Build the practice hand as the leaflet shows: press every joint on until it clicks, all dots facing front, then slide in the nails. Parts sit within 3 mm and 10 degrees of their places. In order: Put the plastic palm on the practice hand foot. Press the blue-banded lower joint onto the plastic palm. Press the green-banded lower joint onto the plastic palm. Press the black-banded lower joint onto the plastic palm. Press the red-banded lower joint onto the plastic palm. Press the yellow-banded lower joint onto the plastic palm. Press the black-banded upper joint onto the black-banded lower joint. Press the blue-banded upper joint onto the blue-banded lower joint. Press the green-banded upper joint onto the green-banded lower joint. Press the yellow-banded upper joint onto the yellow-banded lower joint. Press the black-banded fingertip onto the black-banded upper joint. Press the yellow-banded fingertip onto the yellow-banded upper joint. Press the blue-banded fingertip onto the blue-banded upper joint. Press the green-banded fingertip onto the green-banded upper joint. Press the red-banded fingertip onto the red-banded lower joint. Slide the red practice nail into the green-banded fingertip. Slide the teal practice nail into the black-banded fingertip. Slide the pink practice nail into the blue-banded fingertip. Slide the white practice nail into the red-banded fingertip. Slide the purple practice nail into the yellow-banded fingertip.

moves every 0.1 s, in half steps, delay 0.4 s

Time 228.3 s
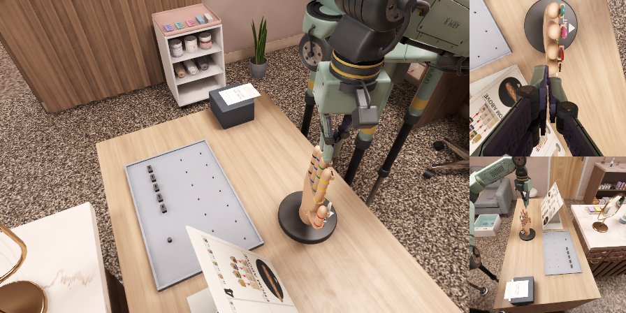C548 R537593337500600500600500499001e605571381

R500500500
R500502500
R503514497
R505528495502502499500e507502504
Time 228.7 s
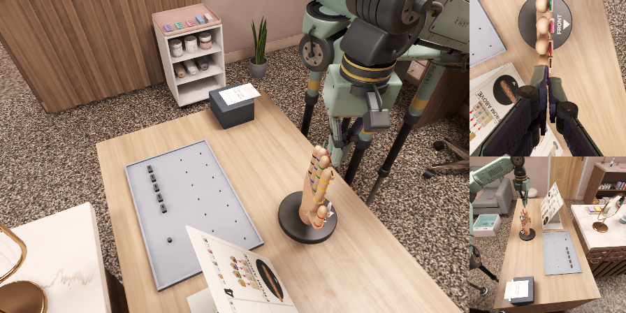C548 R538593336500600500600500499001e606571382

R505532497e511502507
R502526500500500500500
R500522500
R500518500
R500516500e505500503
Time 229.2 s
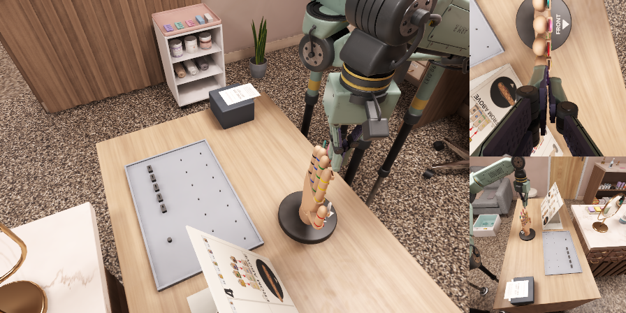C548 R539598336501600501600499498001e607571383

R500512500e504492507
R500508500e502492507
hold
hold
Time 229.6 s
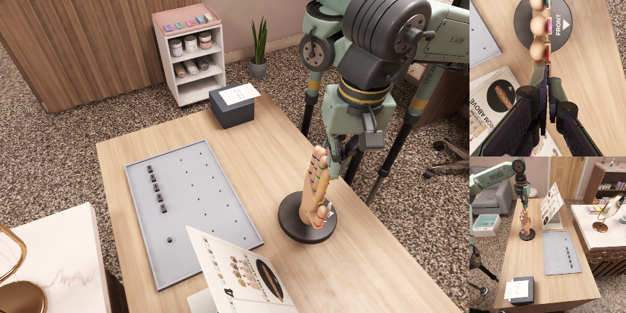C548 R539602336500600500600500499001e609572383

hold
R500500500500500500510
R500500500500500500507
hold
hold
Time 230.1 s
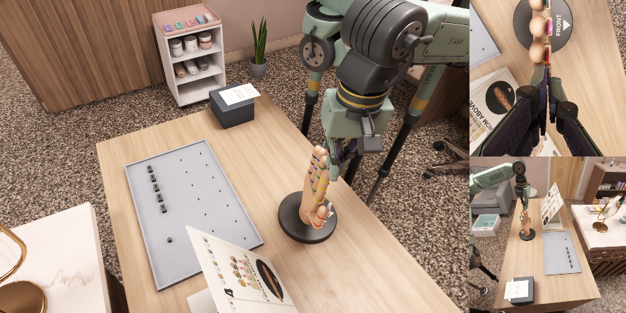C548 R539603336500600500600500499001e609571384

R500498500
R500492500
R500486500
R500478500e493502494
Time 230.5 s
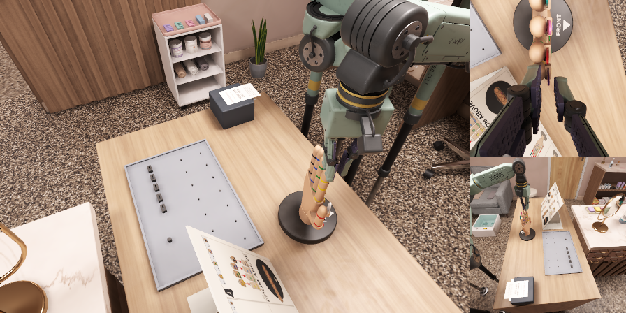C548 R539603336500600500600500499013e609571384

R510472500500490502500e499504496
R527466500501472504500e511506505
R547470501504454507540e526500521
R555480503506442508540e535508525
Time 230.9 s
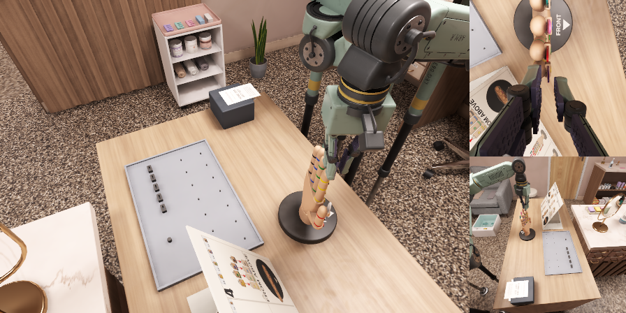C548 R539601336500600500600500499013e609571384

R555488503506432508540e539508528
R553494502508430508540
R551494502510432509540e536508531
R553494502510432509536e532506530
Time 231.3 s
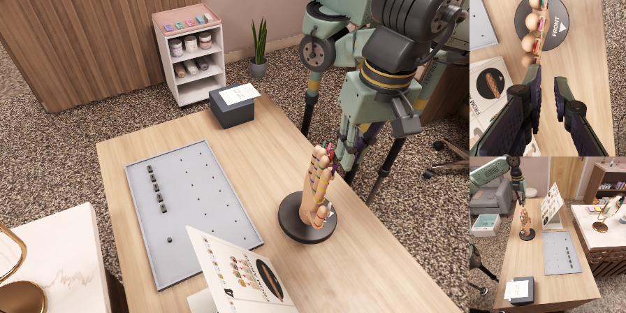C548 R547594336496600502596504527018e613572387

R553494501511432507500e529502532
R555492501513434507500e528508527
R553496502513438507500e526534510
R547506501513450505500e523550499
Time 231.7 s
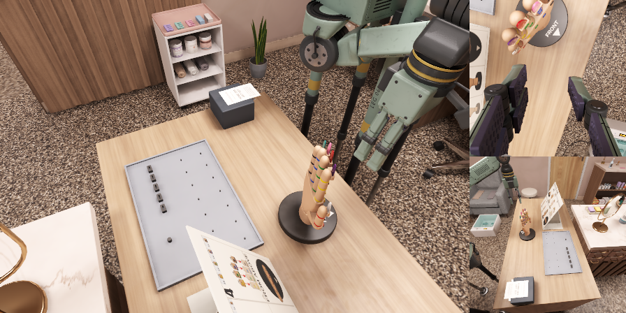C548 R556593337489599503575506565047e619573391

R531510501510468502500e515536499
R514506501504486501500
hold
hold
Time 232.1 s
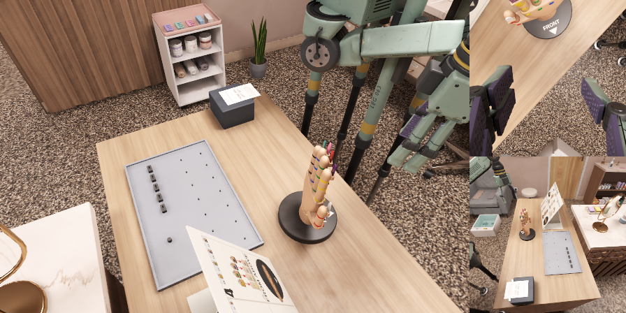C548 R568592337481598505535502594070e626579396

hold
hold
hold
hold
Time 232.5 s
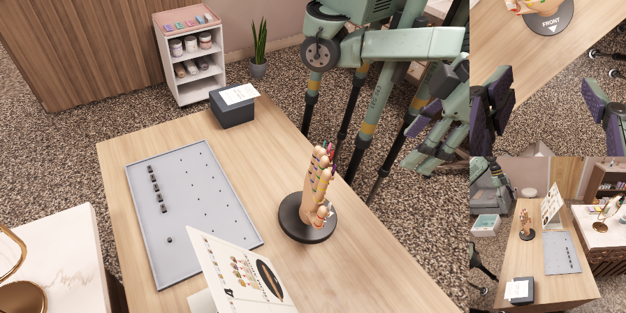C548 R570593337480598506529500596070e627581397

hold
hold
hold
hold
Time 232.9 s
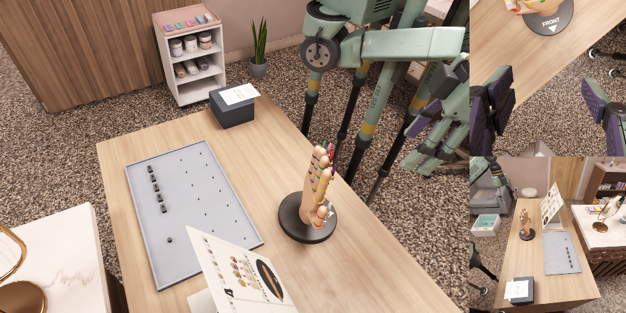C548 R570593337480598506529500596070e627581397

hold
hold
hold
hold
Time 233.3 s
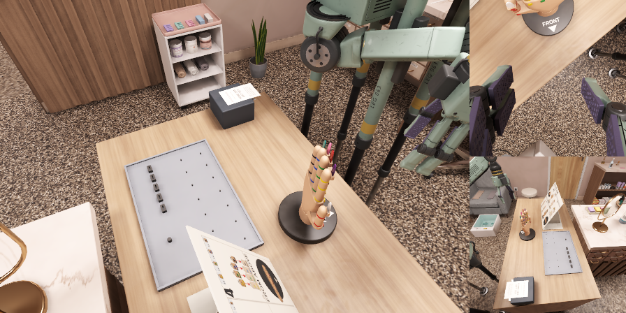C548 R570593337480598506529500596070e627581397

done
